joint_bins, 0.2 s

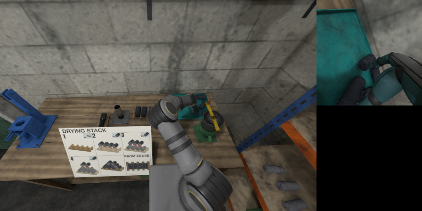R joints -38 64 -58 100 -73 -18 90, 579 -117 77, 0 -43 -90, 100 -1 0, 81, tips 13 -18 99, 17 93 102, 4 97 101. Torso joints 574. Base. Head -3 50. Camera 17 155 762, 64 -3 -77, -5 -100 0

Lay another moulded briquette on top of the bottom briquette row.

125 147 122 123 146 134 115 255 128 128 128 128 128 128 128 128 128 128 128 128 128 128 128
